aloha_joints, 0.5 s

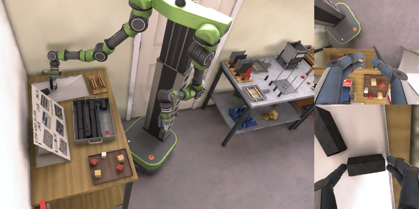R joints 58 32 48 35 -85 59, 445 -692 36, 10 -22 -97, -59 -80 12, 92, tips 0 -55 146, 12 54 147, -12 54 146. L joints -14 -21 140 -36 -97 -128, 340 221 201, 0 0 -100, 64 77 0, 21, tips 0 20 146, 12 -18 146, -12 -19 147. Torso joints 753. Base. Camera 1219 543 1484, -60 -27 -76, -56 81 16
[-0.242, -0.366, 2.444, -0.621, -1.694, -2.227, 0.17, 0.000, 0.020, 0.146, 0.012, -0.018, 0.146, -0.012, -0.019, 0.147, 1.009, 0.566, 0.832, 0.607, -1.480, 1.027, 0.73, 0.000, -0.055, 0.146, 0.012, 0.054, 0.147, -0.012, 0.054, 0.146, 0.753, 0.000, 0.000, 0.000]

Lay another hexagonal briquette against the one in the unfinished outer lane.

[-0.242, -0.366, 2.444, -0.621, -1.694, -2.227, 0.16, 0.000, 0.020, 0.146, 0.012, -0.019, 0.146, -0.012, -0.019, 0.147, 1.010, 0.568, 0.822, 0.607, -1.473, 1.022, 0.65, 0.000, -0.051, 0.145, 0.012, 0.049, 0.147, -0.012, 0.048, 0.146, 0.753, 0.000, 0.000, 0.000]
